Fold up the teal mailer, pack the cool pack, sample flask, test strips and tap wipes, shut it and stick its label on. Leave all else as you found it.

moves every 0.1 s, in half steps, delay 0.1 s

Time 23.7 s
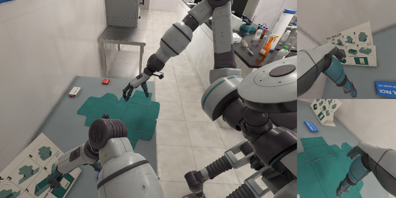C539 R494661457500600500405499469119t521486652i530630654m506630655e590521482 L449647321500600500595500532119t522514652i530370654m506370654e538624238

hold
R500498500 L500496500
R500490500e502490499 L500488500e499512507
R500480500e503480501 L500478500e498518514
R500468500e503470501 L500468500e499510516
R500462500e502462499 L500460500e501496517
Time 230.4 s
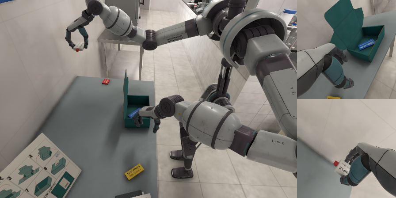C539 R402598496499600500401499487050t521520654i530591655m506590655e511602552 L510662395500600500586500449071t521488653i530397655m506396654e613583303

R605498454500478498500
R605498452500478498500
R605500452500476496500
R607502452498476496500
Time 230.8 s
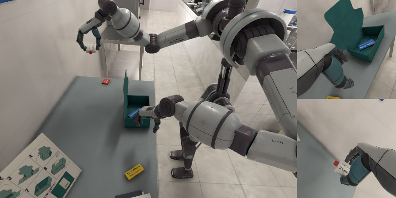C539 R423597487498600500404499472050t521520654i530591655m506590655e517611556 L510662395500600500586500449071t521488653i530397655m506396654e613583303

R605500452498476496500
R605502452500478498500
R605500452500478498500
R605500452500478496500e510508516
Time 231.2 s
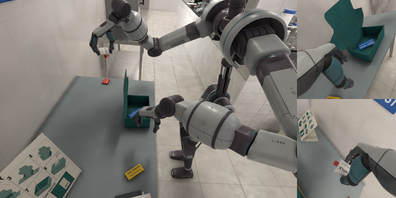C539 R445597477499600500410499457050t521520654i530591655m506590655e521618557 L510662395500600500586500449071t521488653i530397655m506396654e613583303

R605500452500476496500e505488532
R605500454500476498500e499472544
R607502454498476496500e499480532
R607502454498478496500e493476528
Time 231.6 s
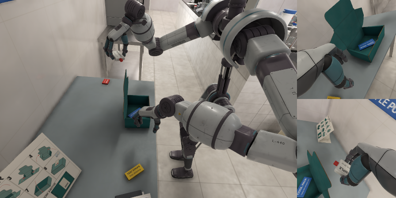C539 R466597467498600501418499443050t521520654i530591655m506590655e523617562 L510662395500600500586500449071t521488653i530397655m506396654e613583303

R605502452498478496500e494484512
R599512454500478498500
R587530458500480498500
R557566471498486498500
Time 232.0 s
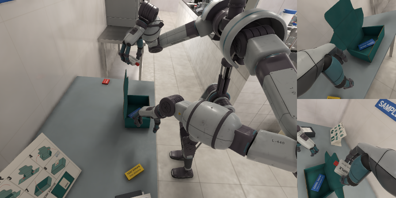C539 R488598458499600500428499431050t521520654i530591655m506590655e522614565 L510662395500600500586500449071t521488653i530397655m506396654e613583303

R526596483498492498500
R506614492500494498500
R502614494500496498500
R504614494498496498500
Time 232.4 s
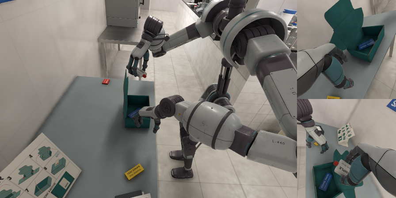C539 R495616454500600501433500426050t521520654i530591655m506590655e531624567 L511662395500600500586500449071t521488653i530397655m506396654e613583303

R504614492498496500500e570562512
R504614494e570560506
R506614492500496500500
R504614494
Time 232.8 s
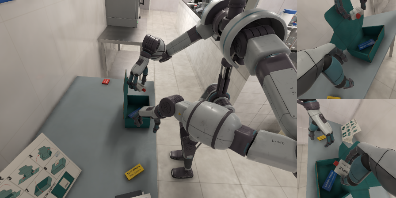C539 R496639452500600500435500424050t521520654i530591655m506590655e544636570 L511662395500600500586500449071t521488653i530397655m506396654e613583303

R502614494
R498616496498498502500
R492614496
R490610498
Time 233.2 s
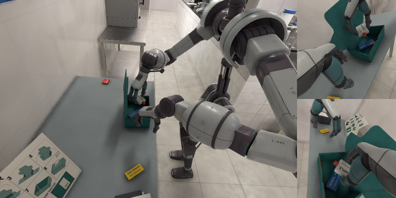C539 R496663451501600500437501423050t521520654i530591655m506590655e554643572 L510662395500600500586500449071t521488653i530397655m506396654e613583303

R490600500500500500500
R492578500
R496556500
R496538500
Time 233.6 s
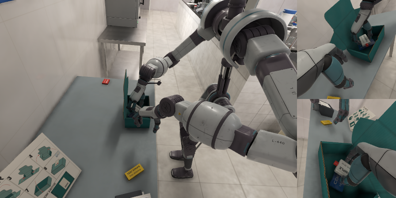C539 R494683451501600500437501422050t521520654i530591655m506590655e561647571 L510662395500600500586500449071t521488653i530397655m506396654e613583303

R498528500
R498514500
R500504500
hold
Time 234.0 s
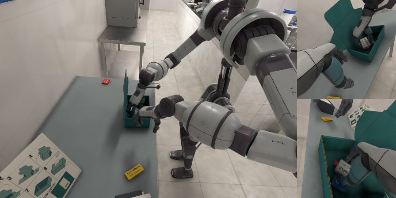C539 R494689451500600500437500423050t521520654i530591655m506590655e563648571 L511662395500600500586500449071t521488653i530397655m506396654e613583303

hold
Rt500507499i500496499m500498499 L485508462498510502500t500496500i500503500m500503500
Rt500499500i500499500m500499500 L472516427494520504500t500495500i500505500m500505500
Ri500501500m500501500 L462522405492526504500
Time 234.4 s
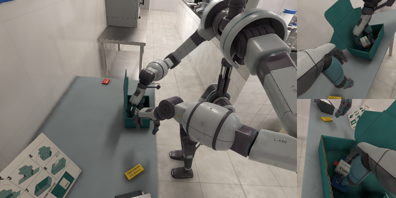C539 R494689451500600500437500423051t521520654i530592655m506590654e563648571 L509663390499600498584500445068t522486653i530398655m506397654e612580302

L462522405494526504500t500497500i500501500m500501500
Rt501500500i500502500m500502500 L462520403494526506500t500493500i500503500m500501500
R500494500t500499500i500502500m500502500 L464520405494526506500t500501500i500501500m500500501
R504454500t500496500i500506500m500505500 L466522405494526506500t500501500m500501500
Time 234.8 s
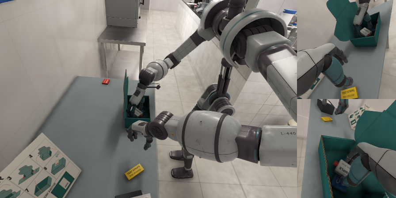C539 R494689451500600500437500423054t521518654i530593655m506592655e563648571 L501667371494600494572500430058t522480653i530402655m506400654e606562299

R508410504t500493500i500509500m500510500 L464520405494526508500m500501500
R510390518500502500500t500495500m500509500 L464518405494526508500
R515404540500504500500t500499500 L468520415496524506500e514566508
R518438572500508500500 L481514446496516504500
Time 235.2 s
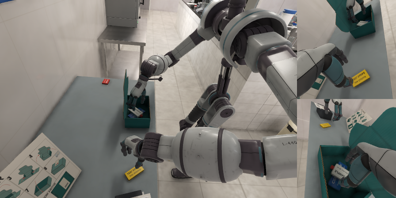C539 R496672453500600500436500423069t521512654i530602655m505602655e560645573 L493671351488599492558501418060t521482653i530402655m506401654e607564300

R520472602502512500500e538468589 L494504480
R523492620502512498500
R521494622500512498500
R521496618500512498500
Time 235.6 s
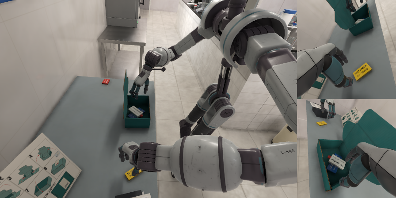C539 R500665474499600500430500428069t521513654i530602655m505602655e567639589 L492672346486599492554500416060t522482653i530402655m506401654e608570300

R520498614500514498500
R519496614502514498500
R521496616502512500500
R521496618500512500500
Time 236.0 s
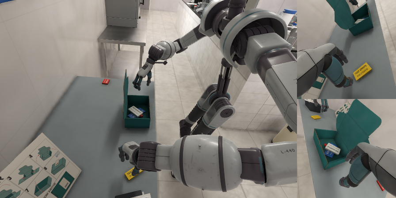C539 R504665497500600500424500435069t521513654i530602655m505602655e581628609 L492672346486599492554500416060t522482653i530402655m506401654e608570300

R521498618500512500500
R521496618500512498500
R521496616502514498500
R521496616502514500500
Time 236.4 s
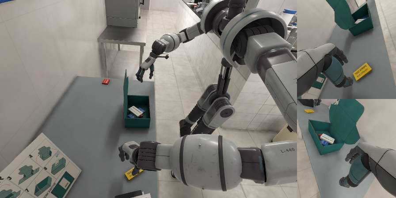C539 R508663522500600499419500442069t521513654i530602655m505602655e597610627 L492672346486599491554500416060t522482653i530402655m506401654e608570300

R521496616500512500500
R521496618500512500500
R518496610500512498500
R511498568
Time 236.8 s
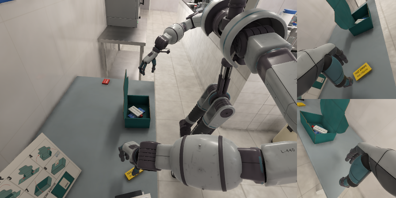C539 R512663546500600500414500450069t521513654i530602655m505602655e608581640 L492672346486599491554500416060t522482653i530402655m506401654e608570300

R503498526
R500502500
hold
hold
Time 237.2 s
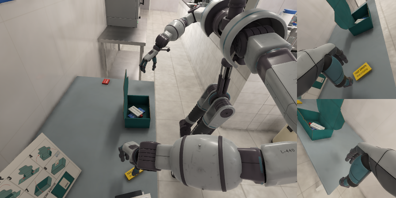C539 R513662551500600500413500451069t521513654i530602655m505602655e610569643 L492672346487599491554500416060t522482653i530402655m506401654e608570300

hold
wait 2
R500500500
hold
hold
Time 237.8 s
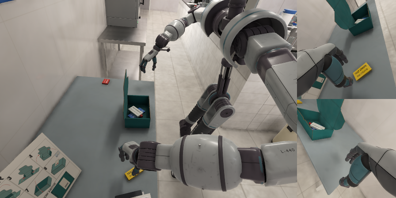C539 R513662552500600500413500451069t521513654i530602655m505602655e610569643 L492672346487599491554500416060t522482653i530402655m506401654e608570300

L516532512
L530566521
L530582519
L514568510
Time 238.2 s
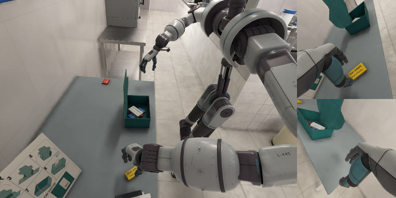C539 R513662552501600500413500451069t521513654i530602655m505602655e610569643 L496681349487599491554500416060t522482653i530402655m506401654e609574301

L506554504
L502540502
L500530500500500500500
L500526500
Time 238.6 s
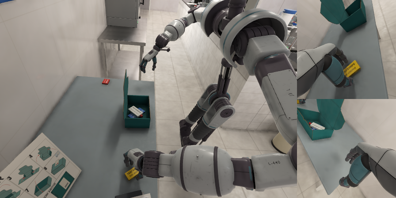C539 R513662551500600500413500451069t521513654i530602655m505602655e610569643 L497691350487599492554500416060t522482653i530402655m506401654e611585304

L500514500
hold
Li500498500
hold
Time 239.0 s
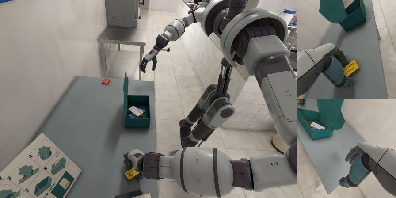C539 R513662552500600500413500451069t521513654i530602655m505602655e610569643 L497693350486599493554501416059t521482653i529403654m506401654e612588305

Li501497501
L500506498t500501500
L500504498
L500504498
L500504500i500497500
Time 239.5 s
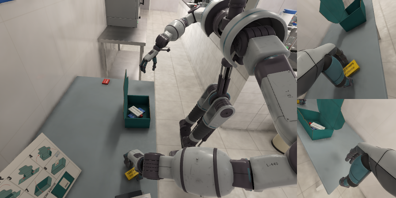C539 R513662552500600500413500451069t521513654i530602655m505602655e610569643 L497693350486599493554501416060t521482653i530403655m506401654e612588305

Li500497500
hold
Lt500498500i500501500m500502500
Lt500495500i500505500m500505500
Lm500505500
Lt500495500i500505500m500505500
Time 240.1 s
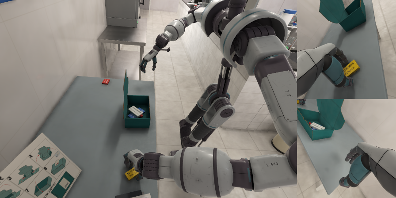C539 R513662552500600500413500451069t521513654i530602655m505602655e610569643 L497693350486599492554501416057t522481653i530403655m506404654e612588305

Lt500496500i500505500m500505500
Lt500496500i500505500m500505500
Lt500496500i500505500m500505500
Lt500496500i500505500m500505500
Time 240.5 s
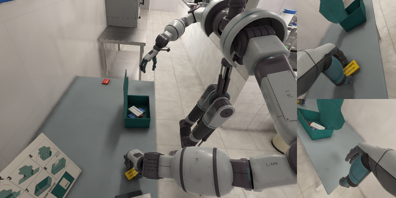C539 R513662552500600500413500451069t521513654i530602655m505602655e610569643 L497693350486599492554501416046t522475653i530406655m506410654e612588305

Lt500496500i500506500m500505500
Lt500496500i500506500m500505500
Lt500495500i500506500m500505500
Lt499500500i500507500m500499500
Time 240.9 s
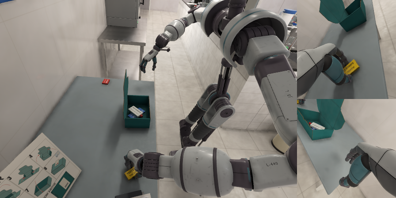C539 R513662552500600500413500451069t521513654i530602655m505602655e610569643 L497692350486599492554501416038t522472654i530410655m506416655e612588305

Li500507500
Lt500496499i500503499m500502499
Lt501490498i500505498m500505499
Lt501486497i500507498m500506499
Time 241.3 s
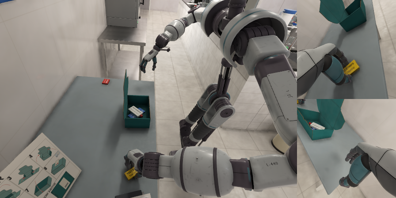C539 R513662552500600500413500451069t521513654i530602655m505602655e610569643 L497692350486599492554501416037t521472654i529414655m506416655e612588305

Lt501486497i500509498
L502504498
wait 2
L502484500
L502464500
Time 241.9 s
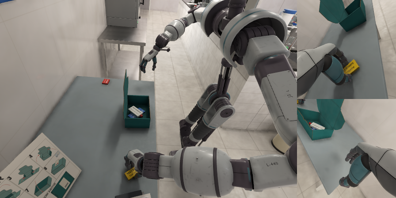C539 R513662552500600500413500451069t521513654i530602655m505602655e610569643 L497693350486599492554501416034t522470653i529414655m505417655e612587305

L498450500
L500450500t500493499i500505499m500503499
R502502500500502500500 L500450500t500497500
L502454498t499507503i500497502m500501501
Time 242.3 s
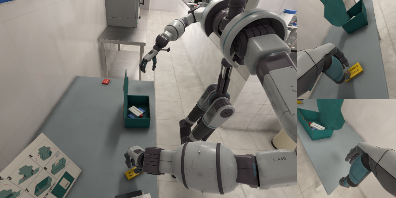C539 R513662551500600500413500451069t521513654i530602655m505602655e610569643 L497684350486599491554500416015t522457651i529422653m506422654e611578302

R500500500 L500472498t499504502i500499502m500503501
Lt499501502
Lt500496500i500505500m500505500
Lt500495500i500505500m500505500
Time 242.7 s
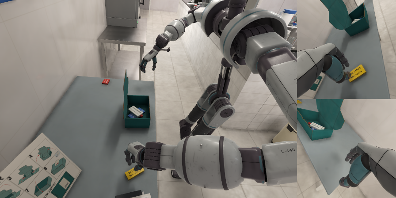C539 R513662552500600500412500452069t521513654i530602655m505602655e610569643 L497678350487599491554500416017t521461653i529422655m506425654e609569300

Lt500495500i500505500m500505500
Lt500496500i500505500m500505500
Lt500496500i501505500m500505500
Lt500501500i501501500m500499500
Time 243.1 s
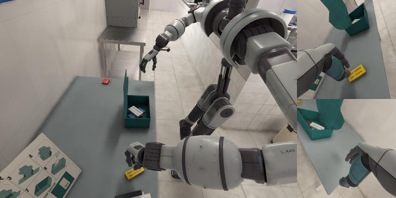C539 R513662552500600500412500452069t521513654i530602655m505602655e610569643 L497678350487599492554500416005t522455653i529428655m506431654e609570300

L500506498502500496500t500506500i500495500m500492500
L500512498504502492500t500509500i500491500m500488500
L500516498506504490500t500511500i500489500m500488500
L500516500506504490500t500511500i500489500m500489500
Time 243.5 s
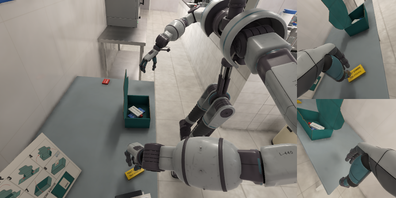C539 R513662552500600500412500452069t521513654i530602655m505602655e610569643 L497679349489599493553500415013t522459653i530425655m506425654e610573301

L500518500506504490500t500511500i500489500m500489500
L498518500506504488500t500511500i500489500m500489500
L498520500506504490500t500511500i500490500m500489500
L498524500504502494500t500510500i500491500m500491500
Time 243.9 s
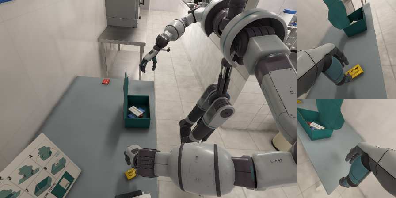C539 R513662552500600500412500452069t521513654i530602655m505602655e610569643 L497682350497600498551500414041t521472653i530411655m506411654e609584303

L500526500502502496500
L500524500
L500520500
L500518500
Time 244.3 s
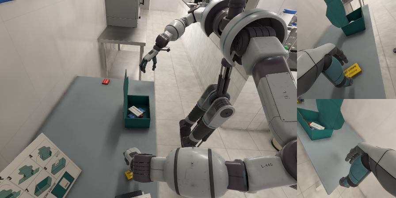C539 R513662552500600500412500452069t521513654i530602655m505602655e610569643 L497687350500600500549500413059t521482653i530402655m506402654e608591306

L502516500
L500512500
L500512500
L500510500
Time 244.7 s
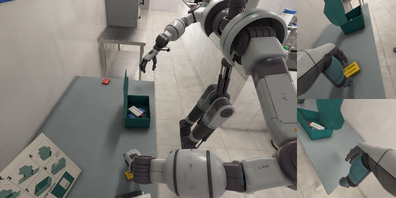C539 R513662552500600500412500452069t521513654i530602655m505602655e610569643 L497690350500600500549500413060t521482653i530402655m506402654e608593307

L500510500
L500508500
L500510500
L500510500
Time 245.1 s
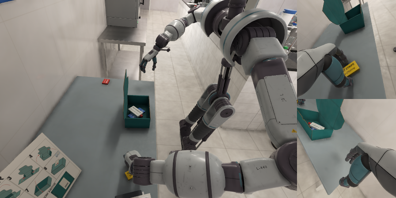C539 R513662552500600500412500452069t521513654i530602655m505602655e610569643 L497693350500600500549500413060t521482653i530402655m506402654e608595307

L500508500
hold
hold
hold
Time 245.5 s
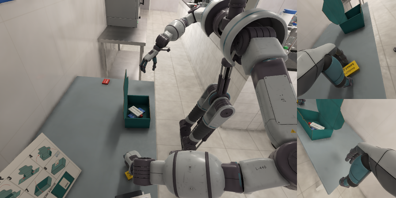C539 R513662552500600500412500452069t521513654i530602655m505602655e610569643 L497693350500600500549500413060t521482653i530403654m506402654e608596308

L502504500i499498500
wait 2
L500504498m501499500
hold
Lt500498500i500501500m500501500
Lt500495500i500505500m500505500
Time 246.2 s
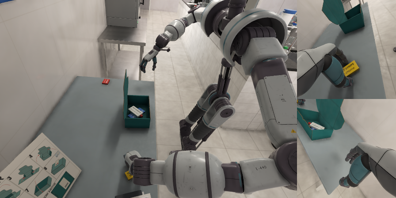C539 R513662552500600500412500452069t521513654i530602655m505602655e610569643 L497693350500600500549500413060t521482653i529402654m506401654e608596308

hold
Lt500495500m500505500
Lt500496500i500505500m500505500
Lt500496500
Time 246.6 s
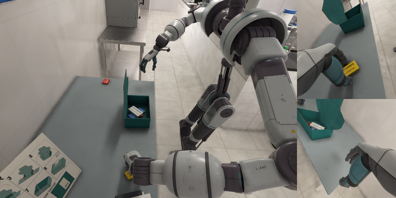C539 R513662552500600500412500452069t521513654i530602655m505602655e610569643 L497693350500600500549500413052t521479653i529405654m506407654e608596308

Lt500496500i501505500m500505500
Lt500495500i501505500m500504500
Lt500495500i500505500m500504500
Lt500495500i500505500m500504500
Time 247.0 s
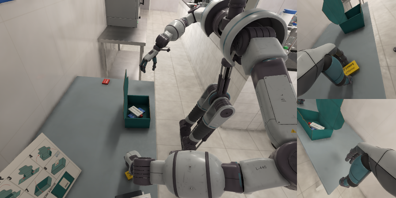C539 R513662552500600500412500452069t521513654i530602655m505602655e610569643 L497693350500600500549500413043t521475654i530411655m506413654e608596308

Lt500495500i500505500m500504500
Lt500494500i500505500m500504500
Lt500499499i500502500m499500500
Lt500494499i500502500m500501500
Lt501489498i500505499m500502499
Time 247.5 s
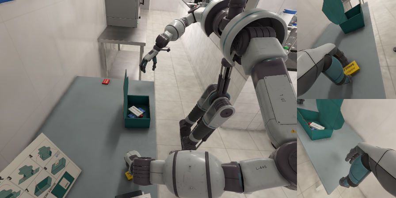C539 R513662552500600500412500452069t521513654i530602655m505602655e610569643 L497693350500600500549500413037t521473654i530415655m506416655e608595308

Lt501486497i500507498m500504498
hold
Lt501487498i500508498m500505499
hold
hold
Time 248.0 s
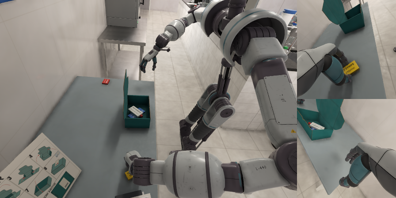C539 R513662552500600500412500452069t521513654i530602655m505602655e610569643 L497693350500600500549500413035t521471653i530415654m506416654e608596308

hold
L500484500
L500464500
L500450500
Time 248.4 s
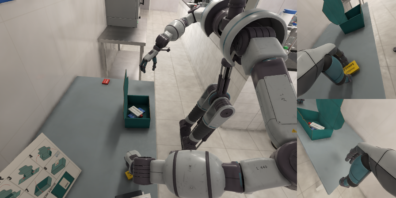C539 R513662552500600500412500452069t521513654i530602655m505602655e610569643 L497691350500600500549500413035t521471653i530415654m506417655e608595307

L502452500
L500450500
L500452498
L500470500
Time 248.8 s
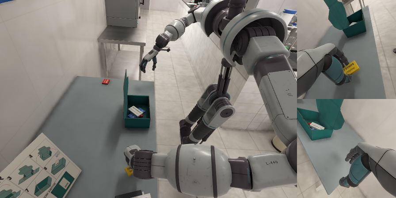C539 R513662552500600500412500452069t521513654i530602655m505602655e610569643 L497680350500600500549500413035t521471653i530415654m506417655e609586304

hold
hold
hold
hold
hold
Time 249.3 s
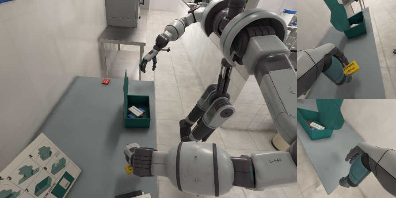C539 R513662552500600500412500452069t521513654i530602655m505602655e610569643 L497678350500600500549500413035t521471653i530415654m506417655e609583303

L501494544500502500500
L500488588500504500500
L500484614500506500500e484526508
L501482614500506500500
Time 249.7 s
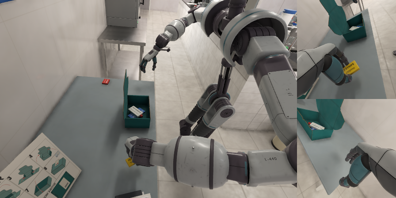C539 R513662551500600500412500452069t521513654i530602655m505602655e610569643 L497677361500600500548500412035t521471653i530415654m506417655e608585304

L500482612502508500500
L500484612502508500500
L500484610502506500500
L500484610500506500500
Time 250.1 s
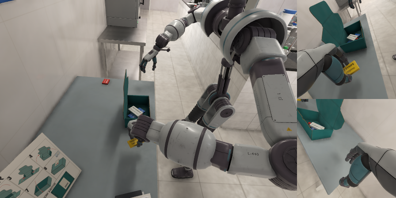C539 R513662552500600500412500452069t521513654i530602655m505602655e610569643 L497673384500600500543500410035t521471653i530415654m506417655e603594307

L500484610500506500500
L500484612502506500500
L500484612502506500500
L500484612502508502500
